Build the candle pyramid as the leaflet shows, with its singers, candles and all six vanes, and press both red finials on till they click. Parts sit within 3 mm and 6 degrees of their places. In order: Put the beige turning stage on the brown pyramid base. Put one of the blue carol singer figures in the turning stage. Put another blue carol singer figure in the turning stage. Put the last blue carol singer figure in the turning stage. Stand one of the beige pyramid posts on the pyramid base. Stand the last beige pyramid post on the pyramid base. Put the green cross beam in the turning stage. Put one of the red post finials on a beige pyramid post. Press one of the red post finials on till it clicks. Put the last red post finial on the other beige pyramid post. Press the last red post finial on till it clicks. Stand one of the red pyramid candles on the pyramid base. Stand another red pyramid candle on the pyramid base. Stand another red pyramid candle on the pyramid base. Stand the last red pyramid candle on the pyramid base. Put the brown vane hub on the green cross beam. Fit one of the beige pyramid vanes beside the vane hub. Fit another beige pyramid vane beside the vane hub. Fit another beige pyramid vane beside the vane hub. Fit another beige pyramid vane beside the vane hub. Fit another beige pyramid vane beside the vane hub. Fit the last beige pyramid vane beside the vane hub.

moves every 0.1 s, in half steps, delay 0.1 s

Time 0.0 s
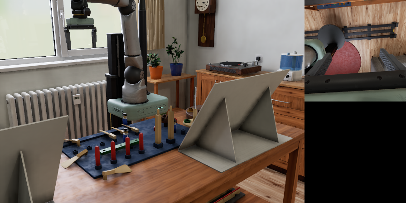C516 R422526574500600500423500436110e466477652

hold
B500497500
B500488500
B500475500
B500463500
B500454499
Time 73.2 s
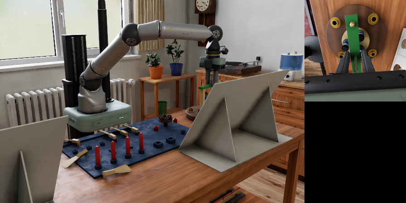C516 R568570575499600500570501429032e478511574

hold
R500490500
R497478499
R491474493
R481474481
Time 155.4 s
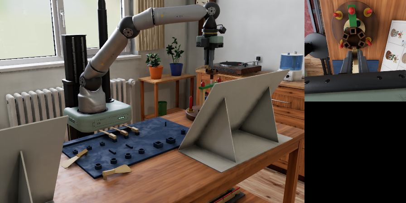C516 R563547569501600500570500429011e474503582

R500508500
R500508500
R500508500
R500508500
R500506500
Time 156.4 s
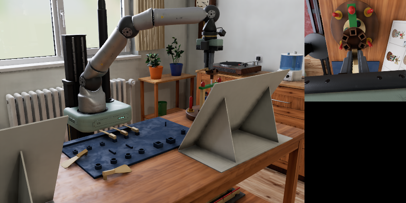C516 R563549569501600500570500429011e474503582

hold
hold
hold
hold
hold
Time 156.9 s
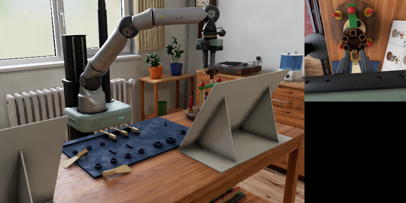C516 R563549569501600500570500429022e474503582

hold
R500488500
R497478499
R487478488
R471484472501500502500
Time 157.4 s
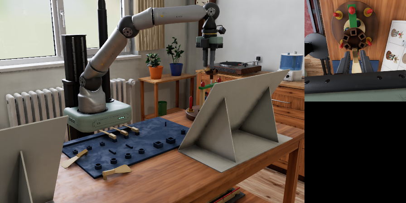C516 R562546568501600500570500429022e473502582

R446490449503500503500
R425498431
R412504418505498502500
R407510416506498504500
R406518412506498504500
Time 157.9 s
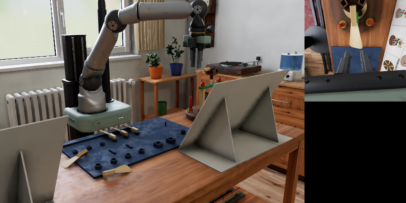C516 R541546549498600504571504430022e457495575

R406520414506498504500
R408524413506500504500
R408526413506500504503e450502467
R406530414508498506500e453508463
R406534414508498506500
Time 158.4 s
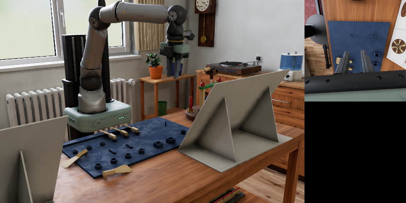C516 R512554523494599511572512431025e442494567

R409536415506498504500
R409536415506498504500
R410540417506498506500
R410542417506498506503
R410544417508498504500
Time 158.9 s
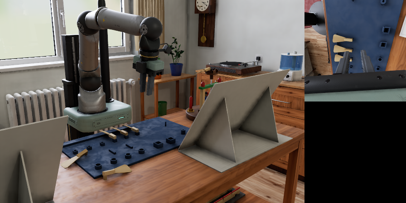C516 R489564502489598517572519434028e433500557

R410546417508500504500
R413548420506500504500
R411552421506498504500
R411554421506498504500
R413556422504498505500
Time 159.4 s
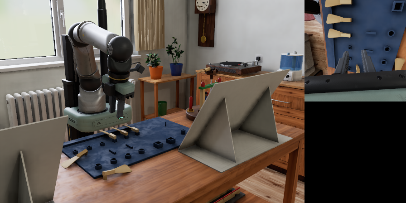C516 R464578479486596524572526436028e427514543

R417558425503498503500
R420558428503500503500
R438548445503500503500
R458538466
R478530485
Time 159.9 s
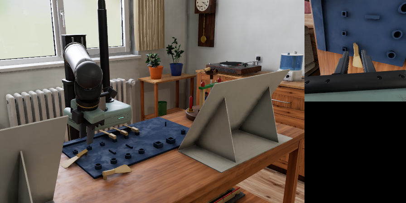C516 R445592463484595527572530438028e425531533

R491526499e486506496
R497514503
hold
hold
R503500501
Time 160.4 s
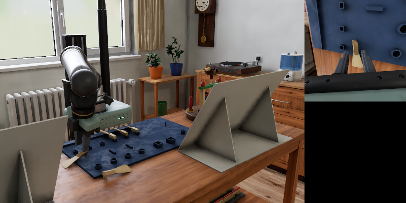C516 R443595463483595527572530437028e423532532

hold
R500502500
R499514503502502499500
R498526505
R496530508502502499500
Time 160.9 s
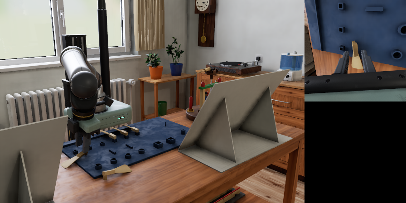C516 R443599464484595528571530437028e422533532

R494528508
R496518506
R499508503
hold
hold
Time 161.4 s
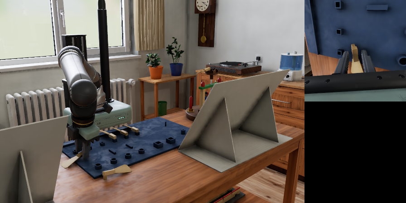C516 R442603465484595528571531437028e420532532

R500498500500500500472
hold
hold
hold
hold
hold
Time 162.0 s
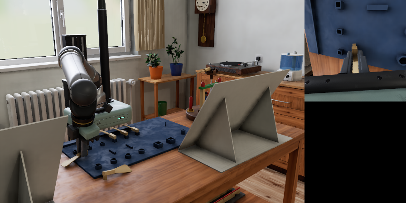C516 R442602465484595528571531437011e421532532

R500492500
R502478499
R506466504
R514458514
R532442531
R553428549499498498500
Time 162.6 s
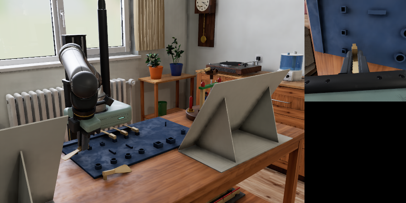C516 R445594467484595528571531437011e422526535

R568426561499492496500
R576432567497486492500
R584438570495482491500
R585442574492478490500e505440549
R587446573492476488500
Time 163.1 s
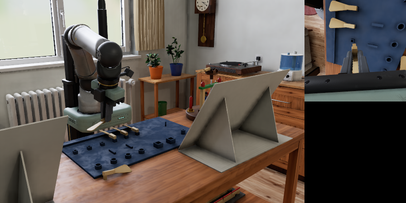C516 R466575485487597522580524445011e424507549

R587450573492476488500
R590452575492474488500
R590454575492472488500
R592458574490472489500
R592460574488472489500
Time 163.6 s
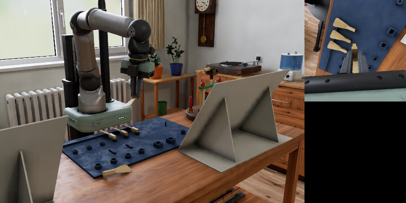C516 R491561506493599511593510466011e429496562

R592460576488470489500
R594462575488470491500
R593466573487472492500
R594466575487472492500
R595468577487472494500
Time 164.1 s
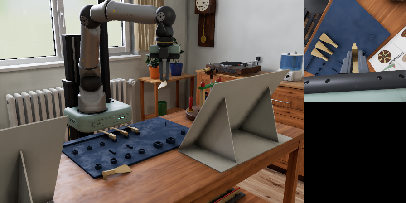C516 R517551527500600497600499492011e438491572

R596470574488474496500e546506511
R596472574488476496500
R598474574488476496500
R599476576489478498500
R600478573490482497500
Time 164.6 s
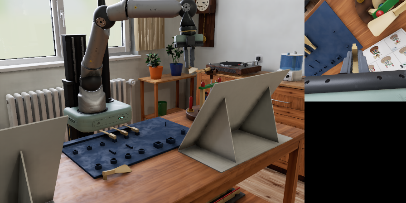C516 R544542548506599486598496518011e455494576

R598484569495490498500
R591490566497496499500
R570502550
R547512530
R524522513
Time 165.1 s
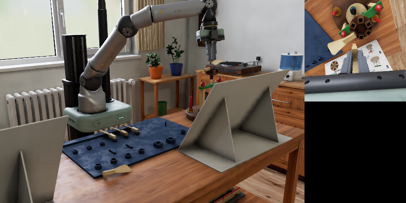C516 R567540564508598483597497524011e476505583

R510528505
R500518500
hold
R500500500
hold
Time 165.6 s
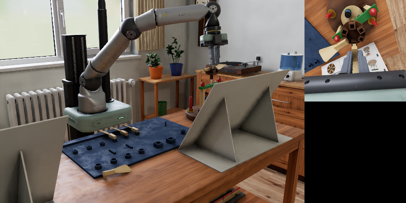C516 R569544565508598483597496524011e476505582

hold
hold
R499502498502500499500
R499506496506500498500
R499508496506500498500
R500508500
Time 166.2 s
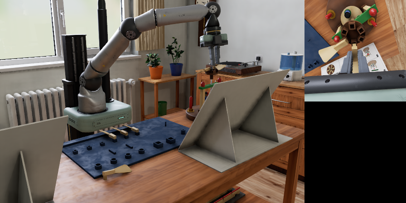C516 R569545565509599485597495524011e476505581

R501506502
R500506500
R500506500
R501506502
R500508500
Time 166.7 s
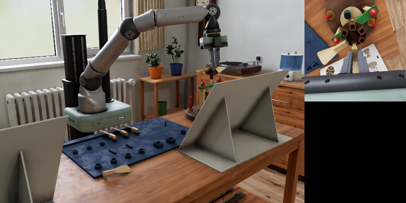C516 R570547565509599486597494524011e475505580

R500508500
R500508500
R500508500
hold
R500502500
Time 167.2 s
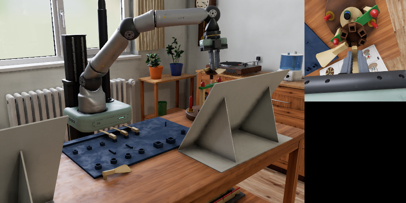C516 R570549565509599486597494524011e475505580

hold
hold
hold
R500500500500500500511
hold
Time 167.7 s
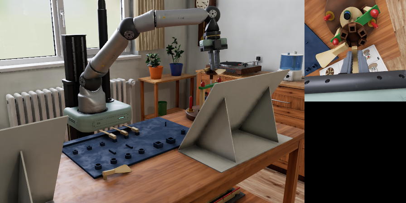C516 R570549565509599486597494524022e475505580

hold
hold
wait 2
R499490503
R497478503
R494474500
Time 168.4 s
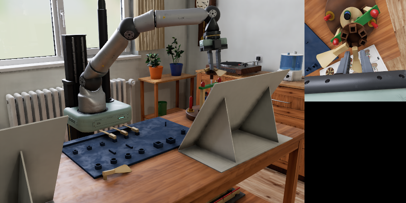C516 R569547565509599486597494524022e475505580

R489476493500502500500
R476484473502504499500e477492483
R457494449501508497500
R437504424501512496500
R425512412501516496500
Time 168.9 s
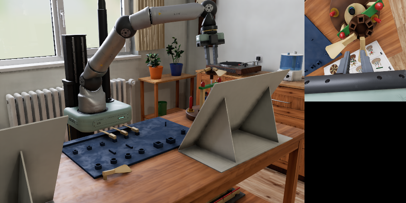C516 R562544557510599486598493520022e465500576

R419520403502520495500
R419524403502520495500
R419528403502522495500
R421532403502522495500e440494474
R422534404502524495500e444498473
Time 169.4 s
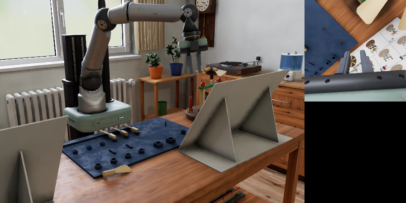C516 R539550531512598486599487500022e445495569

R422536404502524495500
R422536404502524493500
R422540404504526492500
R425542406504526494500
R424542404502526495500
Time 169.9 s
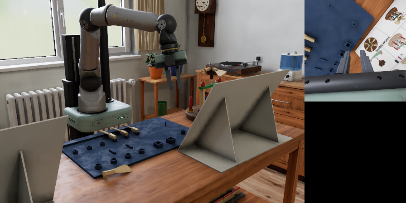C516 R517561504515598485595482476022e433496562

R425542406502526493500
R425544406504526492500
R426546405504524492500
R427546407502524493500
R427546407502524495500
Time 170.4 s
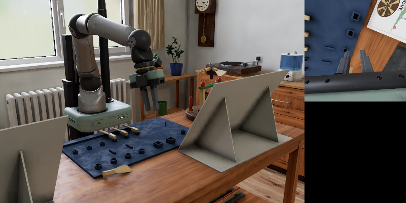C516 R496573478518597485585477453022e424504551

R427548407504522494500e474554450
R426550405504520494500
R428548404502520495500
R433548407501518496500
R435546412501516496500
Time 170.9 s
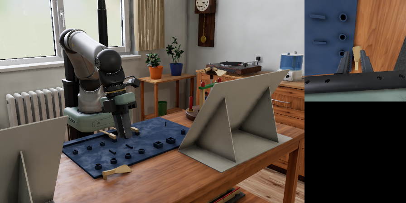C516 R476587451520597485572475436022e420522537

R452538430501512497500
R470528451501506497500
R489524474
R500524489498502501500
R506514498
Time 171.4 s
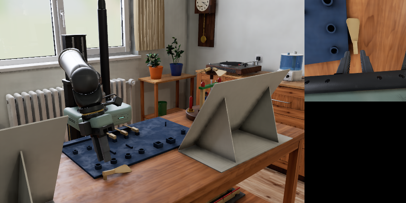C516 R466597437521596484567474430022e422535531

hold
hold
R501510497501500502504
R504522494
R506528494
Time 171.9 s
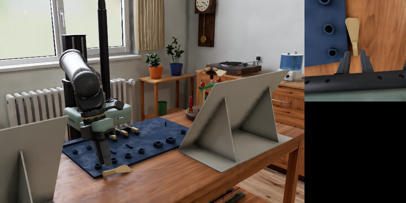C516 R467599437520597484567475430026e423537530

R505524496
R504516499
R502508499
hold
R500500500502500499474
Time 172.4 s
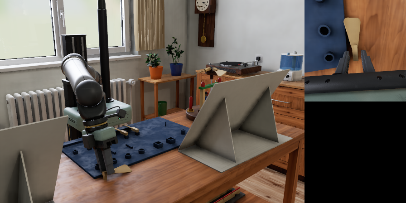C516 R468603436520597484567475430026e424539529

R500500500
hold
hold
hold
hold
R500488500
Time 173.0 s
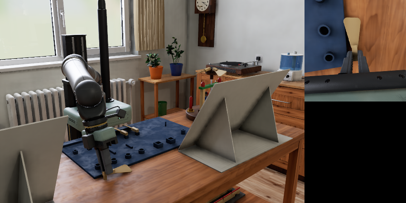C516 R468603436520597485567475430011e424540529

R504476501
R520468502500504500500
R539464508502510499500
R563454529506518498500
R581442550509524497500
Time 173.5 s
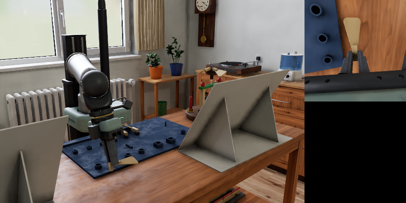C516 R476594438520597485561476424011e430537531

R590438568511528496500
R587444578513532493500
R583446585513536493500e515438537
R580448590515536495500
R578450596516538497500
